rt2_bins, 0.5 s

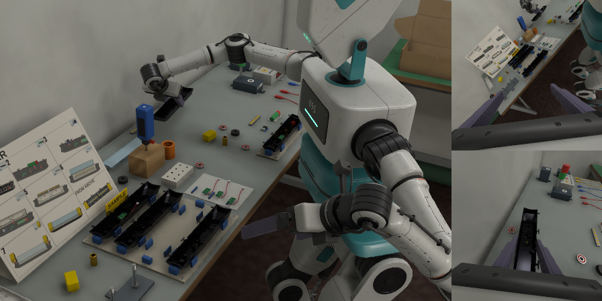R 429 -656 77, -35 -61 -71, -86 51 -1, 49. L 350 381 286, 41 -62 -67, -91 -24 -34, 128. Base. Camera 641 1219 1009, -18 -84 -52, -98 20 3

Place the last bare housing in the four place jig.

0 118 182 147 128 129 199 166 128 128 128 128 128 128 0 128 128 128
